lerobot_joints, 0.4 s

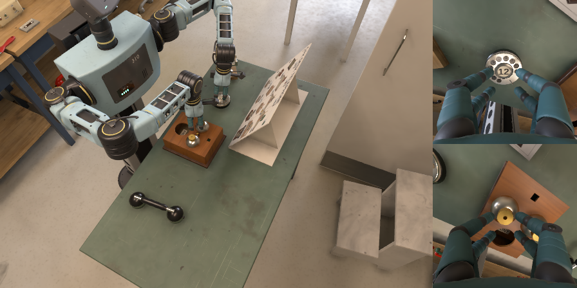R joints 100 4 -98 102 -82 81 -36, 336 75 976, 0 -1 -100, 68 -74 0, 33, tips 19 -24 131, 19 25 131, -19 24 131, -19 -24 131. L joints 93 90 -104 140 -92 83 -4, 292 278 930, -10 -8 -99, 58 -81 1, 34, tips 18 25 131, 19 -25 131, -19 -25 131, -19 25 131. Torso joints 711. Base. Camera 877 -399 1953, -36 39 -85, 78 62 -5
{"right_j1.pos": 99.8, "right_j2.pos": 4.0, "right_j3.pos": -98.1, "right_j4.pos": 102.1, "right_j5.pos": -81.8, "right_j6.pos": 81.0, "right_j7.pos": -35.9, "right_grip.pos": 29, "right_thumb_x.pos": 18.6, "right_thumb_y.pos": -24.3, "right_thumb_z.pos": 130.8, "right_index_x.pos": 18.6, "right_index_y.pos": 24.5, "right_index_z.pos": 130.7, "right_middle_x.pos": -18.6, "right_middle_y.pos": 24.5, "right_middle_z.pos": 131.0, "right_ring_x.pos": -18.6, "right_ring_y.pos": -24.2, "right_ring_z.pos": 130.9, "left_j1.pos": 92.7, "left_j2.pos": 89.6, "left_j3.pos": -104.3, "left_j4.pos": 140.2, "left_j5.pos": -92.0, "left_j6.pos": 82.6, "left_j7.pos": -4.2, "left_grip.pos": 31, "left_thumb_x.pos": 18.3, "left_thumb_y.pos": 25.1, "left_thumb_z.pos": 130.6, "left_index_x.pos": 18.6, "left_index_y.pos": -25.5, "left_index_z.pos": 130.7, "left_middle_x.pos": -18.6, "left_middle_y.pos": -24.6, "left_middle_z.pos": 130.9, "left_ring_x.pos": -18.6, "left_ring_y.pos": 24.9, "left_ring_z.pos": 131.2, "t1.pos": 710.7, "forward.pos": 0.0, "left.pos": 0.0, "turn_left.pos": 0.0}

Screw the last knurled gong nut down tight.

{"right_j1.pos": 97.0, "right_j2.pos": 5.4, "right_j3.pos": -96.3, "right_j4.pos": 99.8, "right_j5.pos": -84.3, "right_j6.pos": 83.6, "right_j7.pos": -103.5, "right_grip.pos": 29, "right_thumb_x.pos": 18.6, "right_thumb_y.pos": -24.2, "right_thumb_z.pos": 130.9, "right_index_x.pos": 18.6, "right_index_y.pos": 25.1, "right_index_z.pos": 130.7, "right_middle_x.pos": -18.6, "right_middle_y.pos": 23.8, "right_middle_z.pos": 131.2, "right_ring_x.pos": -18.6, "right_ring_y.pos": -23.7, "right_ring_z.pos": 131.0, "left_j1.pos": 92.7, "left_j2.pos": 89.6, "left_j3.pos": -104.3, "left_j4.pos": 140.2, "left_j5.pos": -92.0, "left_j6.pos": 82.7, "left_j7.pos": -4.2, "left_grip.pos": 31, "left_thumb_x.pos": 18.2, "left_thumb_y.pos": 25.0, "left_thumb_z.pos": 130.7, "left_index_x.pos": 18.6, "left_index_y.pos": -25.5, "left_index_z.pos": 130.6, "left_middle_x.pos": -18.6, "left_middle_y.pos": -24.5, "left_middle_z.pos": 130.6, "left_ring_x.pos": -18.6, "left_ring_y.pos": 24.7, "left_ring_z.pos": 131.3, "t1.pos": 710.7, "forward.pos": -0.1, "left.pos": 0.1, "turn_left.pos": 0.0}
